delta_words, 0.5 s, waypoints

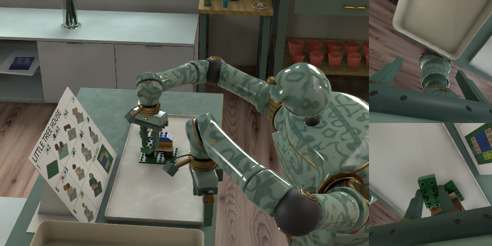R -106 1088 1666, -1 100 0, -87 0 49, 30. L 48 943 1171, 0 100 0, -18 0 98, 110. Base. Camera 2002, 0 52 86, 100 -1 0

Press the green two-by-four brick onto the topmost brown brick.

R left 6 up 8 away 89 ccw 20 close 10 L right 0 tipaway 0 B500500500
